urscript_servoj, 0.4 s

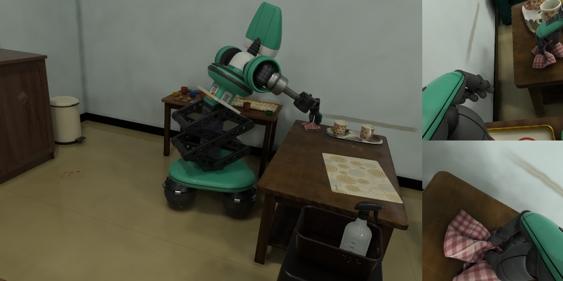R joints 89 17 -75 62 52 -45 16, 729 -2 481, 0 1 -100, 84 54 1, 0, tips 17 50 121, 23 60 128, 3 47 123, -12 47 121, -28 49 109. L joints 52 65 -11 106 83 -71 3, 602 302 679, -9 -22 -97, -92 38 0, 88, tips 15 5 125, 21 -99 126, 4 -98 125, -12 -99 122, -28 -99 105. Torso joints 14. Base. Camera -787 -1676 1183, 38 84 -38, 92 -38 8
servoj([1.5470, 0.2887, -1.3038, 1.0855, 0.9064, -0.7781, 0.2769]) # right
rq_move(255) # right
set_thumb([0.017, 0.050, 0.121]) # right
set_index([0.023, 0.060, 0.128]) # right
set_middle([0.003, 0.047, 0.123]) # right
set_ring([-0.012, 0.047, 0.121]) # right
set_little([-0.028, 0.049, 0.109]) # right
servoj([0.9055, 1.1343, -0.1991, 1.8557, 1.4530, -1.2358, 0.0478]) # left
rq_move(20) # left
set_thumb([0.015, 0.005, 0.125]) # left
set_index([0.021, -0.099, 0.126]) # left
set_middle([0.004, -0.098, 0.125]) # left
set_ring([-0.012, -0.099, 0.122]) # left
set_little([-0.028, -0.099, 0.105]) # left
set_torso([0.014])
set_base([0.000, 0.000, 0.0000])

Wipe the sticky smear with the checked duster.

servoj([1.5182, 0.2886, -1.3125, 1.1767, 0.8036, -0.8123, 0.3927]) # right
set_thumb([0.021, 0.077, 0.104]) # right
set_index([0.019, 0.029, 0.114]) # right
set_middle([0.005, 0.041, 0.119]) # right
servoj([0.9100, 1.1338, -0.1998, 1.8560, 1.4530, -1.2384, 0.0495]) # left
set_index([0.021, -0.099, 0.125]) # left
set_middle([0.004, -0.099, 0.125]) # left
set_ring([-0.012, -0.100, 0.122]) # left
set_base([0.000, 0.000, 0.0005])
